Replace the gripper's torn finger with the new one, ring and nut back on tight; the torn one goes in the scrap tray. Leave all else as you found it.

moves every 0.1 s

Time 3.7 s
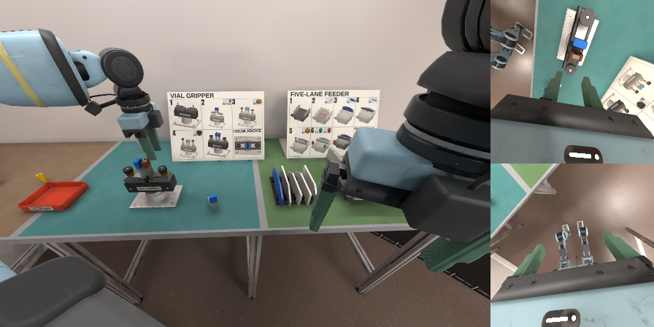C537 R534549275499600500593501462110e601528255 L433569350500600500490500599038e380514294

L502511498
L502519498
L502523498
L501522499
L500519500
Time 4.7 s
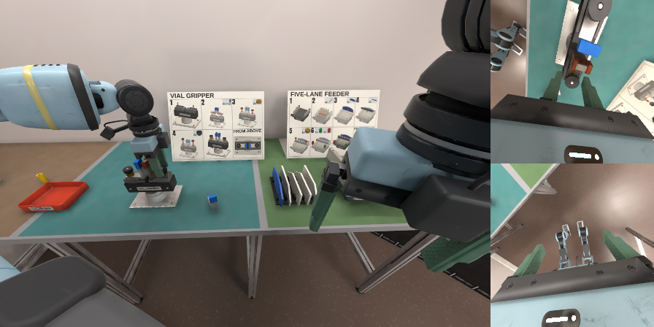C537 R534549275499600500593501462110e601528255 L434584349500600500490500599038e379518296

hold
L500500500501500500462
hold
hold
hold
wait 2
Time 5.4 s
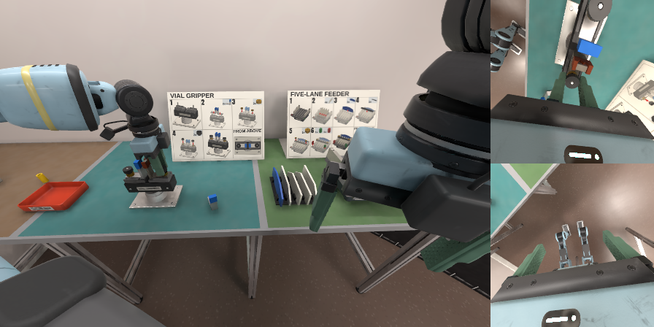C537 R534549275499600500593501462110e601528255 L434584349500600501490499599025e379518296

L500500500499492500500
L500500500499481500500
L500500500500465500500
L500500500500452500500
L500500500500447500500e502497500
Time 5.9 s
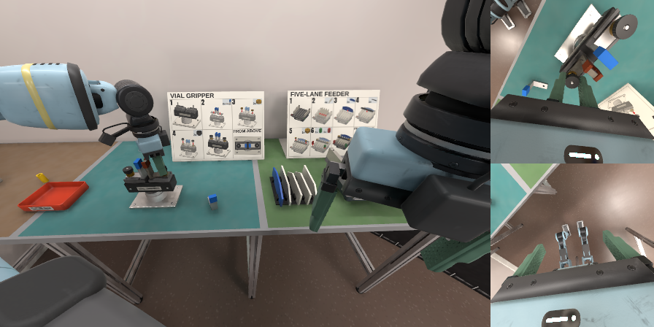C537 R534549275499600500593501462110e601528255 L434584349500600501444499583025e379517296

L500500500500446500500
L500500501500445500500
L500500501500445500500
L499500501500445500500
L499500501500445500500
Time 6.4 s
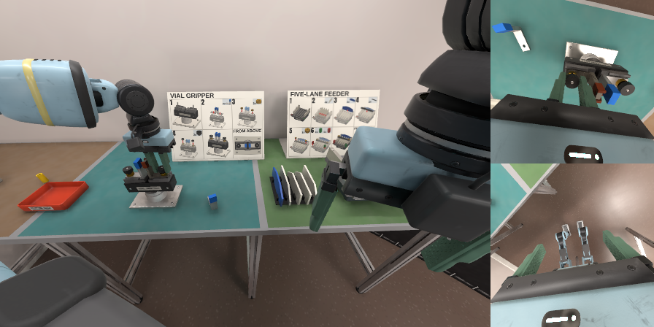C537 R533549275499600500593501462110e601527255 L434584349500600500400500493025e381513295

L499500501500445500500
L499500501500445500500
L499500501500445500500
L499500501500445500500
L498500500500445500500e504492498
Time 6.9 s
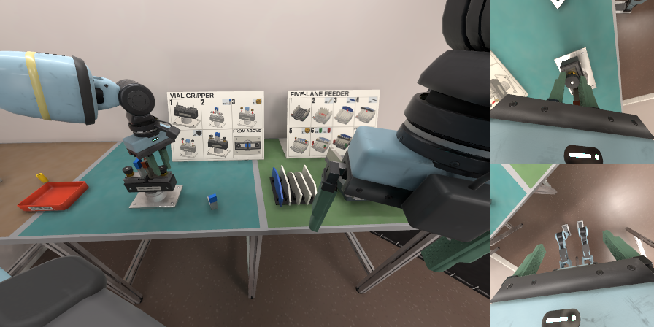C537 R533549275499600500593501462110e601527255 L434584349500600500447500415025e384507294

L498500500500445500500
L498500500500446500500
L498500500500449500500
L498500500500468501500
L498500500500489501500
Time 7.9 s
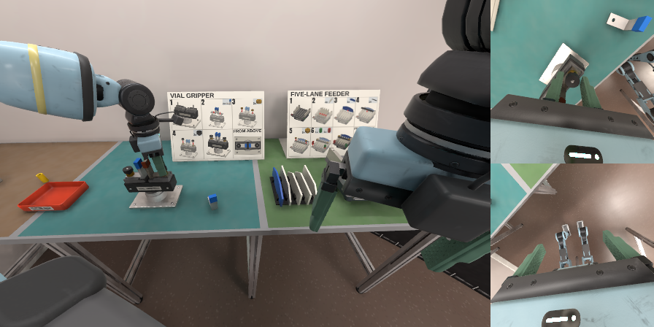C537 R534549275499600500593501462110e601527255 L434584349500600500544500410033e388502293

L500500500
L501500500500513500500
L500500500500535500500
L499501500500550500500
L500501500500554500500
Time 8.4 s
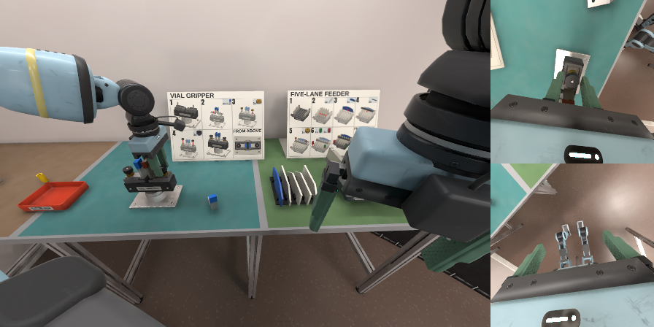C537 R534549275499600500593501462110e601527255 L434584349500600500490500401033e385505294

L501500500500554500500
L500500500500554500500
L500500500500555500500
L500500500499555500500
L500500500500555500500
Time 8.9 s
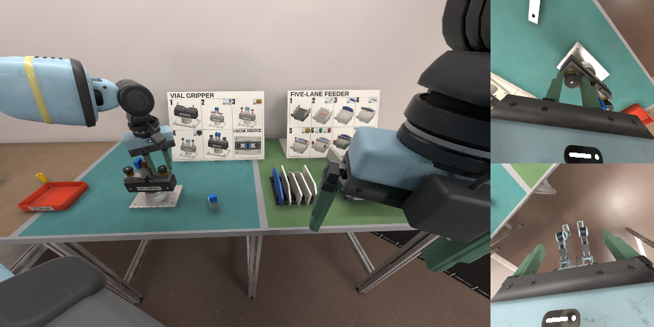C537 R534549275499600500593501462110e601527255 L434584349500600500409500459033e382511295

L500500500500554500500
L500500500500554500500
L500500500500555500500
L500500500500555500500
L500500500500555500500
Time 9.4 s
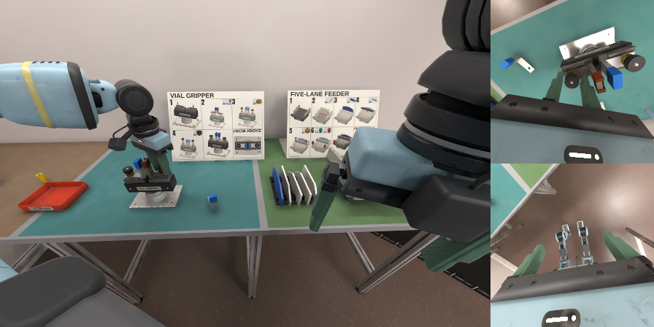C537 R534549275499600500593501462110e601527255 L434583349500600501419500558033e380516295

L500500500500554500500
L500501500500554500500
L500500500500555500500
L500500500500555500500
L500500500500555500500
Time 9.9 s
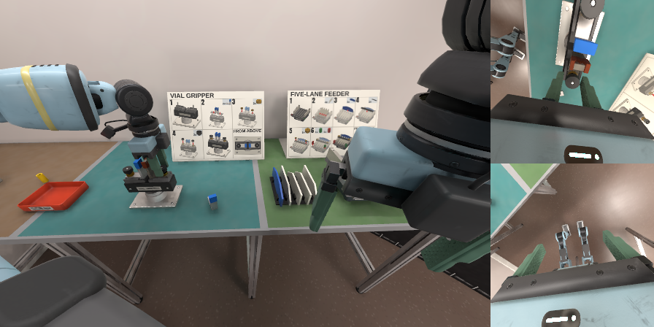C537 R534549275499600500593501462110e601527255 L434584349500600500509500600033e378519296

L500500500500555500500
L500500500500554500500
L500500500500554500500
L500500500500555500500e498506501
L500500500500555500500
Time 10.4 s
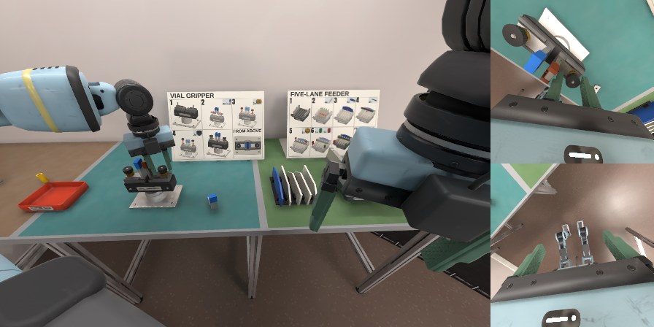C537 R534549275499600500593501462110e601528255 L434584349500600500591500542033e378521297

L500501500500555500500
L500500500500555500500
L500500500500546500500
L500499500500532499500
L500499500500518499500
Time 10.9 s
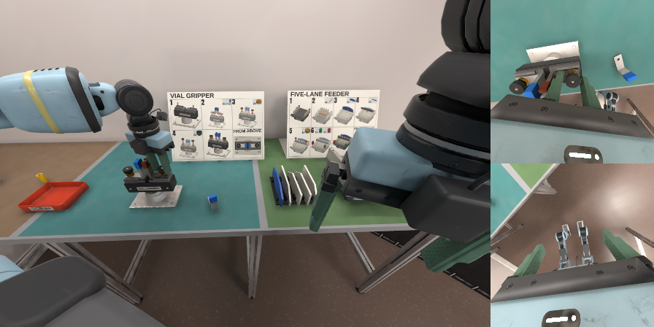C537 R534549275499600500593501462110e601528255 L434584349500600500593500463033e377523297

L500500500500507500500
hold
hold
L500500500500500500467
hold
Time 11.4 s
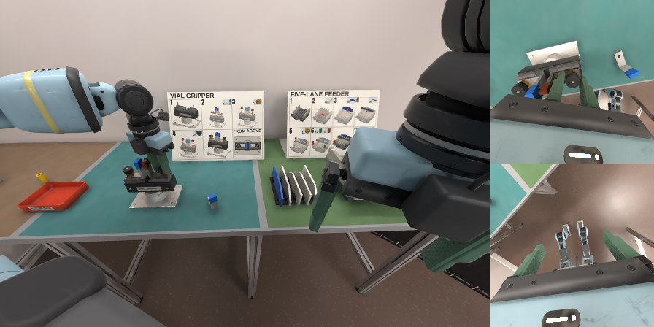C537 R534549275499600500593501462110e601528255 L434584349500600500591500460029e377523297

hold
hold
L500500500500495500500
L500500500500487500500
L500500500500474500500e500500500
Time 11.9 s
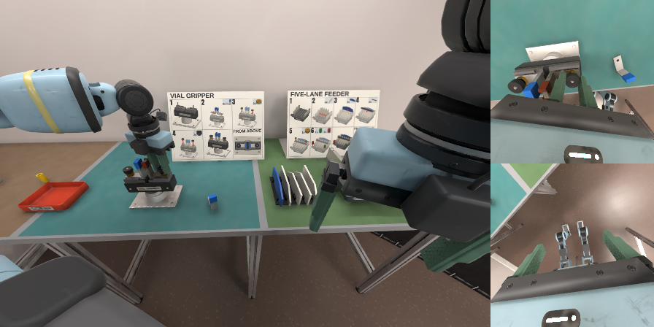C537 R534549275499600500593501462110e601528255 L434584349500600500596500473024e378523297

L499500500500459500500
L499500500500449500500
L499500501500446501500
L499500501500445501500e501498500
L499500501500445501500
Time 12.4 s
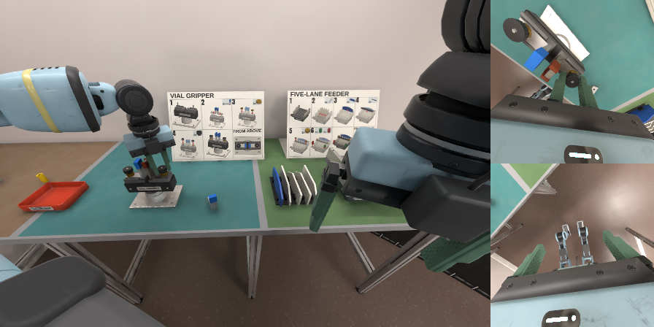C537 R534549275499600500593501462110e601528255 L434584349501600500576499565024e378521297

L499500500500445501500
L499500500500445501500
L498500500499445500500
L498500500499445500500
L498500500499445501500
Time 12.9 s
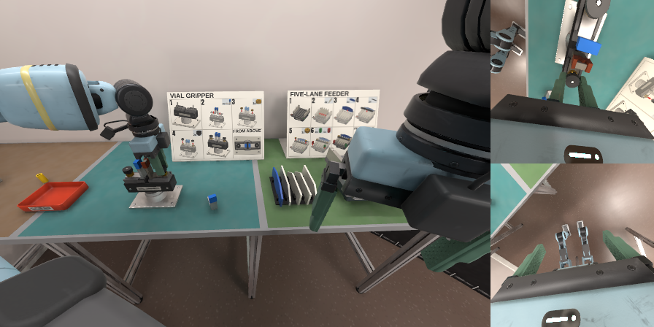C537 R533549275499600500593501462110e601527255 L434583349501600501492499600024e378519296

L498500500499445501500e502496500
L498500500499445501500
L498500499499446501500
L498500499499445500500
L499500499499445500500
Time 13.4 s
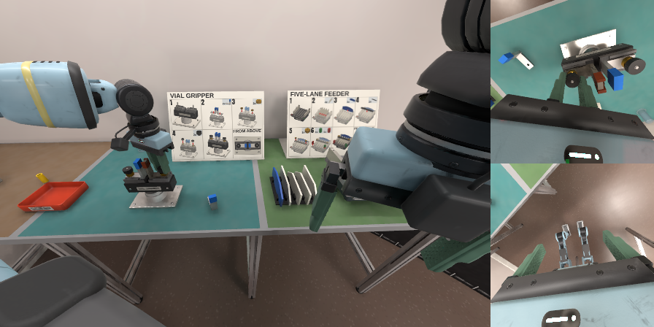C537 R533549275499600500593501462110e601527255 L434583349500600501410500544024e380515295

L499500499499445500500
L499500499499445500500
L499500499499445500500e503494499
L499500499499445500500
L499500499499446500500
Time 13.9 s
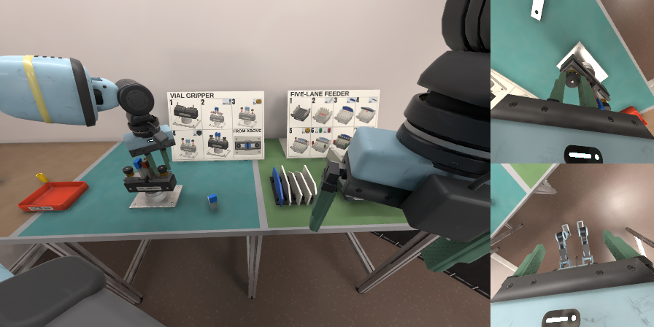C537 R534549275499600500593501462110e601527255 L434583349500600500423500436024e382511295

L500500499500446500500
L500500499500445500500
L500500499500445500500
L500500499500445500500
L500500500500445500500
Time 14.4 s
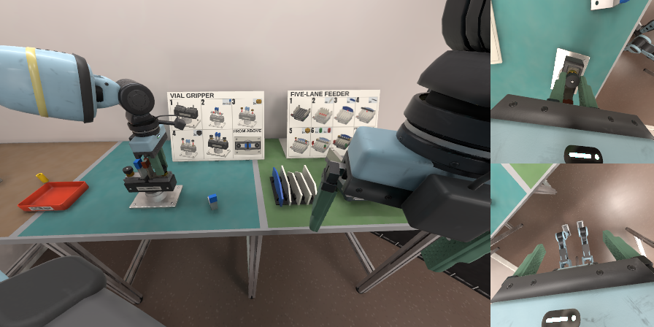C537 R534549275499600500593501462110e601527255 L434583349500600500517500402024e386505294

L500500500500458500500
L500500500500480500500
hold
hold
L500500500500500500514
L500500500500500500508
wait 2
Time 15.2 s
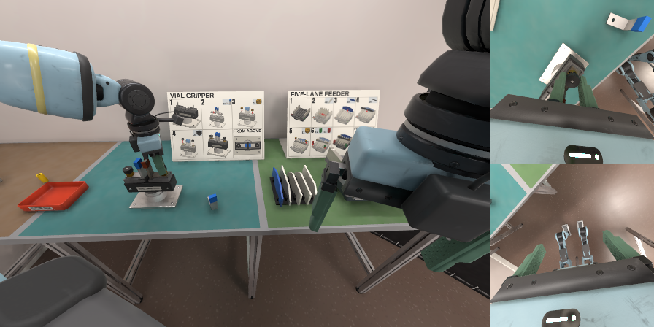C537 R534549275499600500593501462110e601527255 L434583349500600500544500410024e388502293

hold
hold
L500500500500504500500
L500500500500524500500
L500501500500544500500
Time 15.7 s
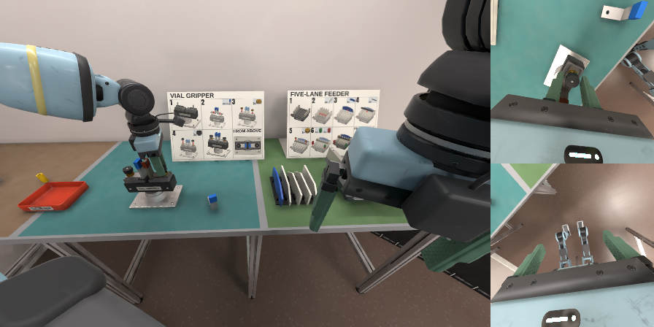C537 R534549275499600500593501462110e601527255 L434583349500600500530500404032e387503293

L500501500500553500500
L500500500500554500500
L500500500500554500500
L500500500500555500500
L500500500500555500500
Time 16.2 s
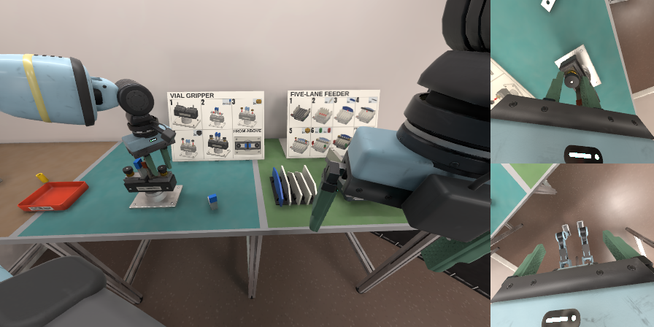C537 R534549275499600500593501462110e601527255 L434583349500600500426500433032e382510294

L500500500500555500500
L500500500500555500500
L500500500500554500500
L500500500500554500500
L500500500499555500500
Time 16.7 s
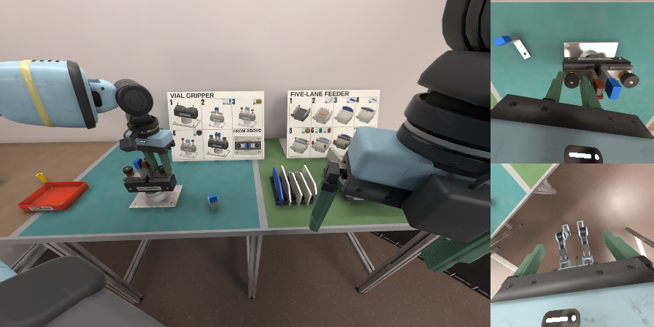C537 R534549275499600500593501462110e601527255 L434583349500600501405500530032e380515295

L500500500500555500500
L500500501500554500500
L500500500500554500500
L500500500500555500500
L500500500500555500500
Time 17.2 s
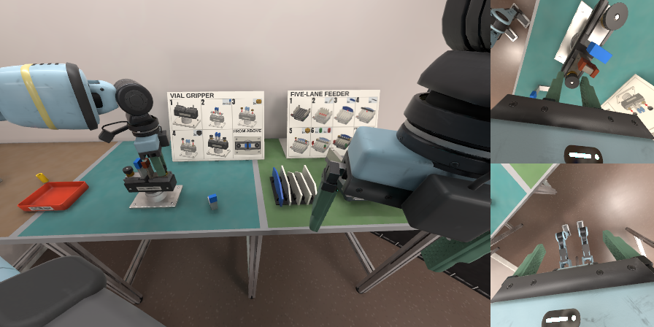C537 R534549275499600500593501462110e601527255 L434583349500600500468500595032e379518296

L500500500500555500500
L500501500500555500500
L500500500500555500500
L500500500500554500500e497508501
L500500500500554500500
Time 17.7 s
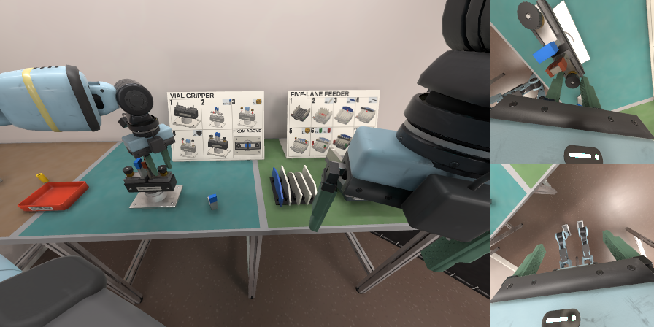C537 R534549275499600500593501462110e601528255 L434583349500600500573500568032e378521296

L500501500500555500500
L500500500500555499500
L500500500500555499500
L500500500500552500500
L500499500500539500500
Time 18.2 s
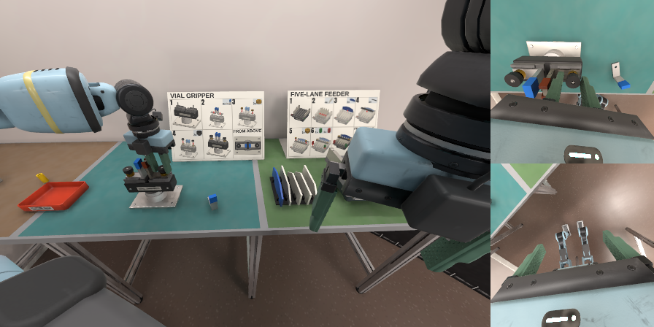C537 R534549275499600500593501462110e601528255 L434584349500600500598500482032e378523297

L501499500500525500500
L500500500500512500500
L500500500
hold
L500500500500500500468
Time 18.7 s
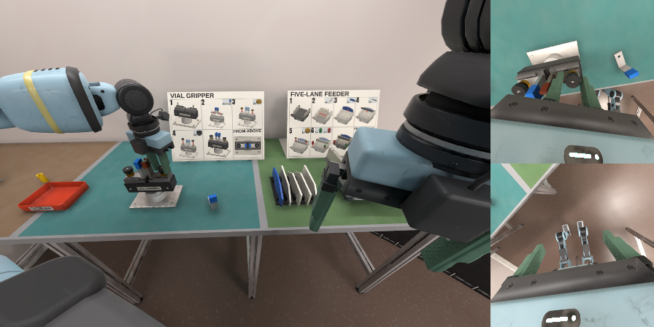C537 R534549275499600500593501462110e601528255 L434583349500600500592500460032e378523297

hold
hold
hold
L499500500500498500500
L499500500500492500500
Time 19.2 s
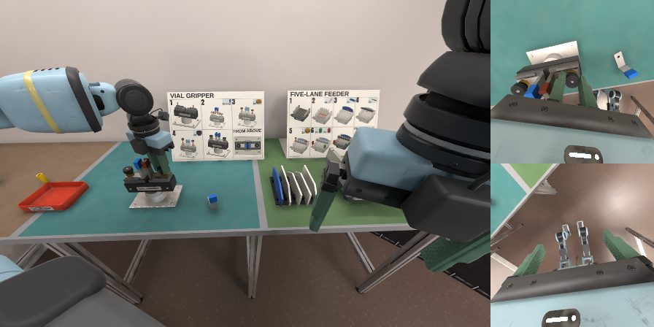C537 R534549275499600500593501462110e601528255 L434583349500600499593500462025e377523297

L499500500500482500500
L499500500500466500500
L499500500500452500500e500500500
L499500500500446500500
L499500500500445501500
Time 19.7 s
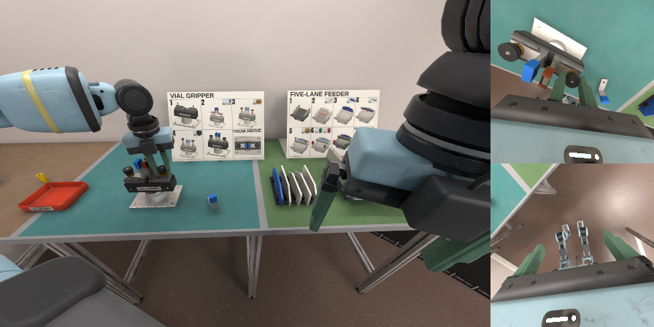C537 R534549275499600500593501462110e601528255 L434583349501600500593499538025e377522297

L499500500500445501500
L499500500500445501500
L499500500500445501500
L499500500500445501500e501498500
L499500500499445501500
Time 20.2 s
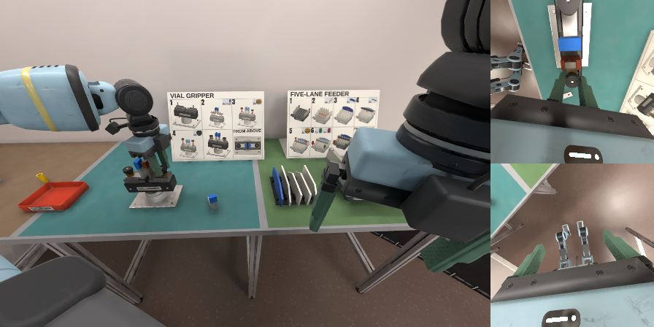C537 R534549275499600500593501462110e601528255 L434583349501600501514499599025e378520296

L499500500499445500500
L499500500499445500500
L499500500499445500500
L499500500499445500500
L499500499499445500500
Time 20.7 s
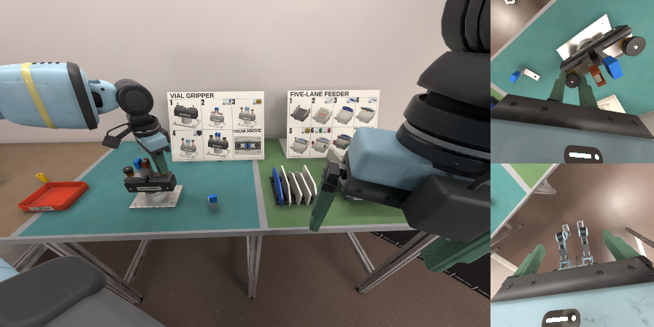C537 R534549275499600500593501462110e601528255 L434583349500600501428499569025e379517296

L499500499499445500500
L499500499499445500500e503495500
L499500499499445500500
L499500499499445500500
L499500499499445500500
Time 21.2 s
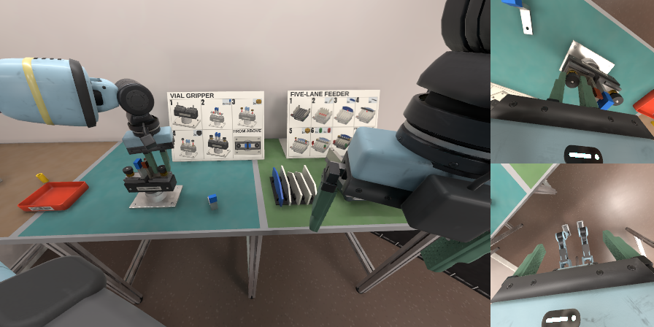C537 R534549275499600500593501462110e601528255 L434583349500600500407500462025e381513295

L499500499500446500500
L499500499500446500500
L499500499500445500500
L500500500500445500500
L500500500500445500500
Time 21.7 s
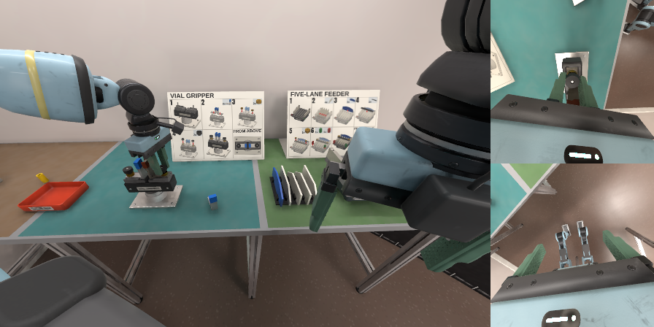C537 R534549275499600500593501462110e601528255 L434583349500600500486500401025e384507294

L500500500500445500500
L500500500500449500500
L499500500500468500500
hold
hold
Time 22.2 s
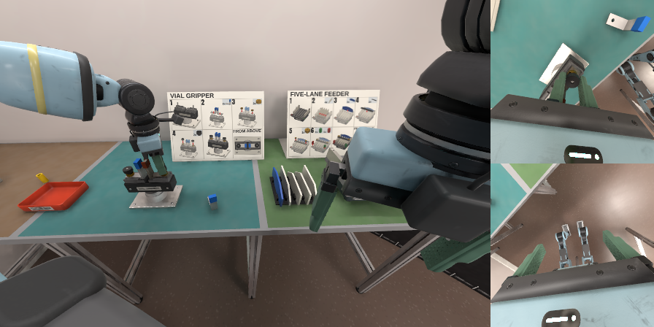C537 R534549275499600500593501462110e601528255 L434583349500600500544500410025e387502293

hold
L500500500500500500514
L500500500500500500508
hold
hold
L500500500500513500500
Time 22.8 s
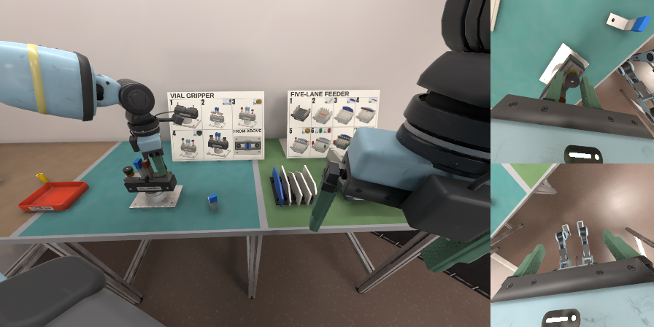C537 R534549275499600500593501462110e601528255 L434583349500600500544500410033e387502293

L500500500500535500500
L500501500500550500500
L500501500500554500500
L500500500500554500500
L500500500500555500500
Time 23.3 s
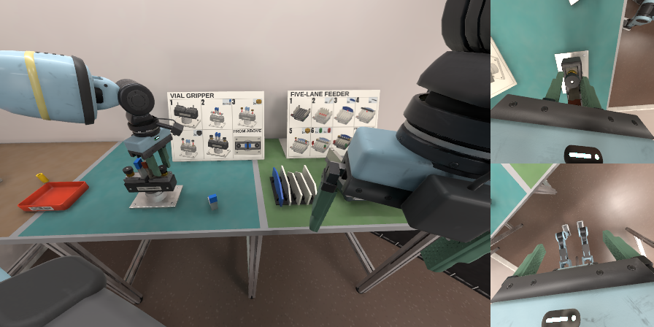C537 R534549275499600500593501462110e601528255 L434583349500600500460500408033e383508294

L500500500500555500500
L500500500500554500500
L500500500500554500500
L500500500500555500500
L500500500500555500500
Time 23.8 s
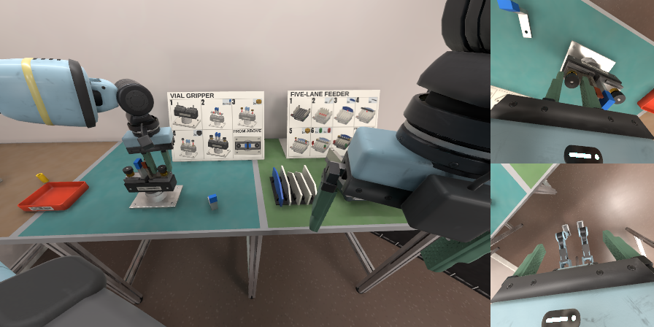C537 R534549275499600500593501462110e601528255 L434583349500600501401500489033e381514295

L500500500499555500500
L500500500500555500500
L500500500500554500500
L500500500500554500500
L500500500500555500500
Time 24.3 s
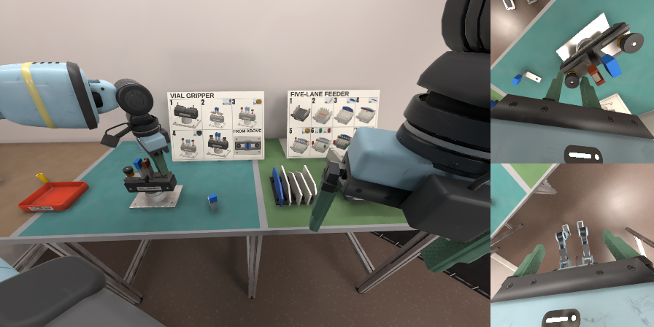C537 R534549275499600500593501462110e601528255 L434583349500600500440500580033e379517296

L500500500500555500500
L500500500500555500500
L500501500500555500500e497508501
L500500500500554500500
L500500500500554500500
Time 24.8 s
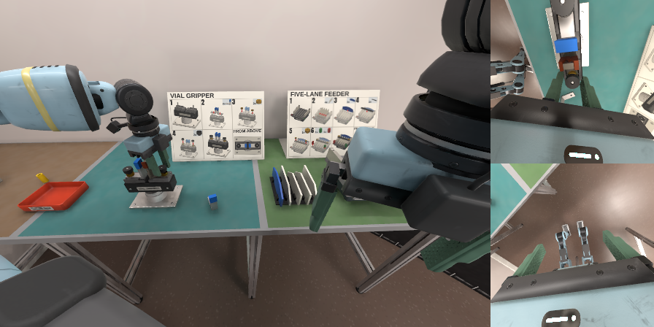C537 R534549275499600500593501462110e601528255 L434583349500600500539500592033e378520296

L500500500500555500500
L500500500500555500500
L500500500500555499500
L500500500500555499500
L500500500500554500500
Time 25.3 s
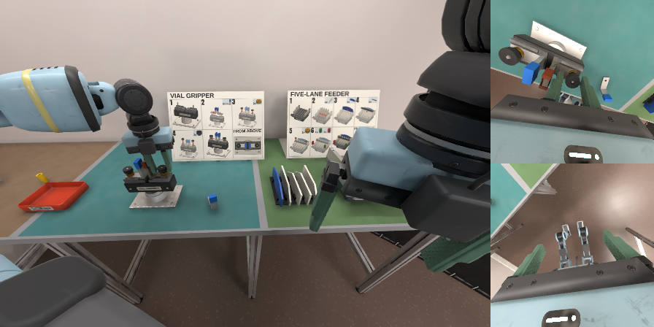C537 R534549275499600500593501462110e601527255 L434583349501600500599499512033e378522297

L500500500500546500500
L500500500500532500500
L500499500500518500500e499505501
L500499500500507500500
hold
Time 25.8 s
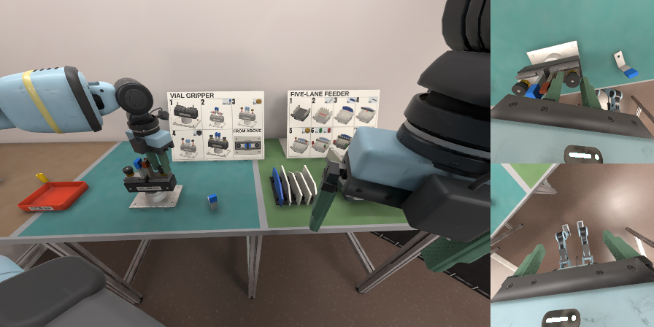C537 R534549275499600500593501462110e601527255 L434583349500600499592500460033e377524297

hold
L500500500500500500467
hold
hold
hold
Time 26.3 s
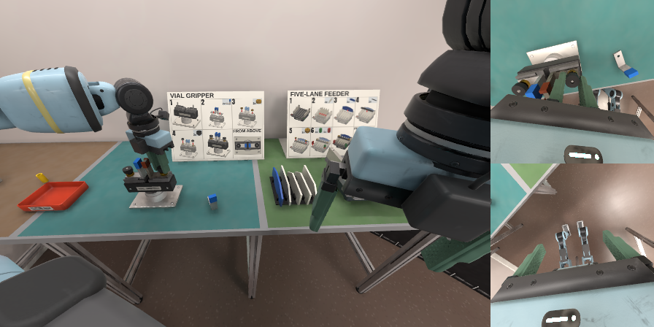C537 R533549275499600500593501462110e601527255 L434583349500600499592500460025e377524297

L500500500500496500500
L500500500500488500500
L499500500500474500500
L499500500500458500500
L499500500500449500500
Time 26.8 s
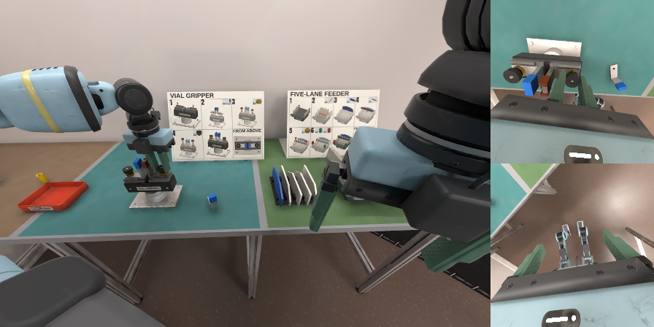C537 R533549275499600500593501462110e601527255 L434583349500600500600500498025e377523297

L499500500500446501500
L499500500500445501500
L499500500500444500500
L499501500500445501500e501498500
L499501500500445501500
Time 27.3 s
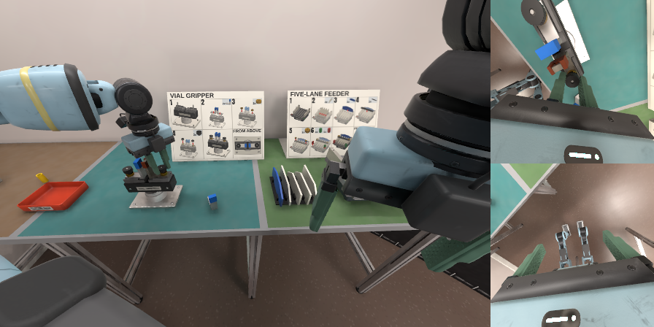C537 R533549275499600500593501462110e601527255 L434583349501600500553499585025e378521296

L499501500500445500500
L499501500499445500500
L498501500499445501500
L498501500499445501500
L499501500499445500500e501497500
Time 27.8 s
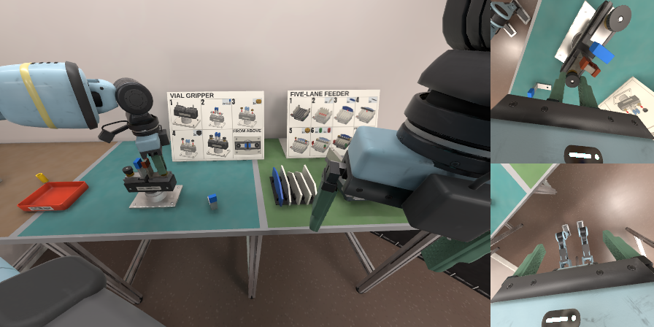C537 R533549275499600500593501462110e601527255 L434583349500600501453500588025e379517296

L499501499499445500500
L499501499499445500500
L499501499499445500500
L499501499499445500500
L499501499499445500500
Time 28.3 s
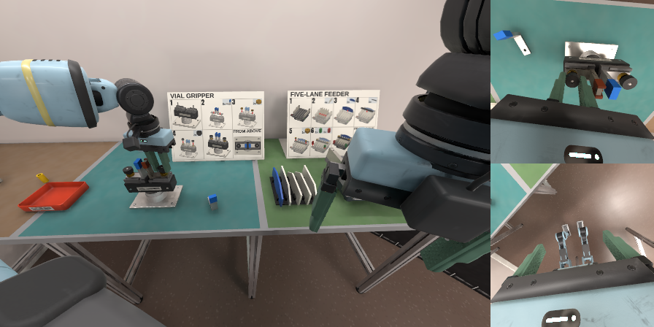C537 R534549276499600500593501462110e601528255 L434583349500600501400500503025e380514295

L499501499499445500500
L499501499500446500500
L499501499500446500500e503494499
L499501499500445500500
L500501499500445500500
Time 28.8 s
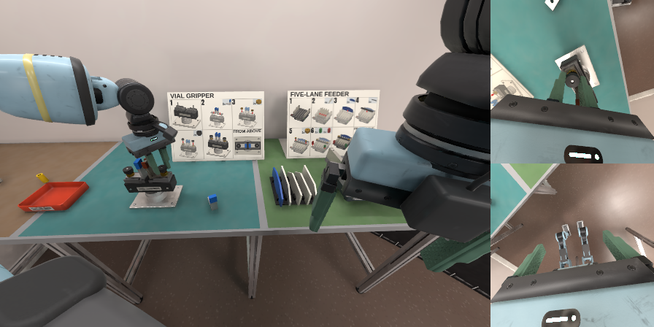C537 R534549276499600500593501462110e601528255 L434583349500600500447500415025e383510295

L500501499500445500500
L500501500500445500500
L500501500500445500500
L500501500500458500500
L500501500500480500500
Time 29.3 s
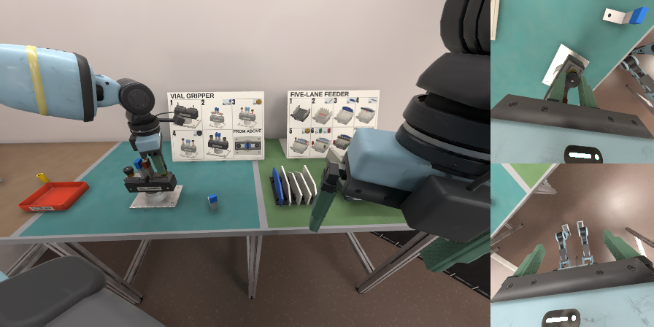C537 R534549276499600500593501462110e601528255 L434583349500600500540500408025e387504294

hold
hold
L500501500500500500515
L500501500500500500508
hold
